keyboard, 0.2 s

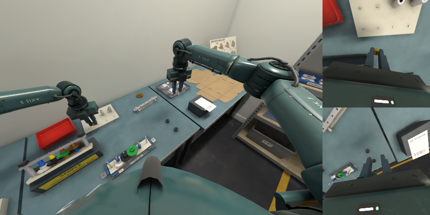R 85 340 480, 0 100 0, 93 0 36, 26. L -360 453 349, 0 100 1, 93 0 37, 13. Base. Camera 542, 0 70 72, 100 0 0

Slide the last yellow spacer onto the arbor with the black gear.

L> d33 r14 s26 e4 x13
